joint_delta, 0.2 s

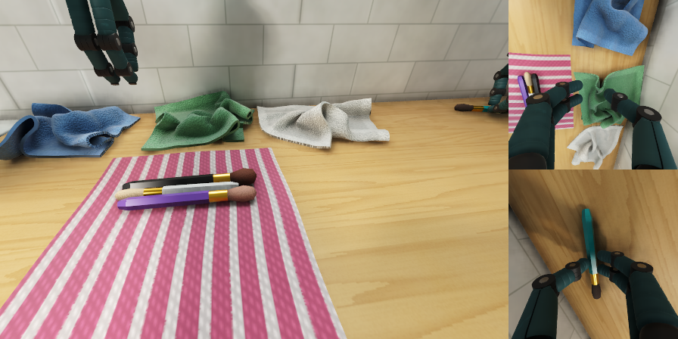R joints 69 68 -66 36 89 -66 -171, 561 -644 905, 23 -18 -96, -87 41 -29, 10, tips 0 -14 144, 12 14 146, -12 13 146. L joints 103 43 -86 78 -83 79 53, 557 98 1005, 14 0 -99, 99 -6 14, 30, tips 0 24 146, 12 -23 147, -12 -23 147. Torso joints 486. Base. Head -11 35. Camera 195 -17 1059, 80 -16 -57, -19 -98 0

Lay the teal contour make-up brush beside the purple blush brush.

R498500502499502500498504t500498501i500501501m500502501 L500500500500500500500501t500500500i500500500m500500500 B500500500
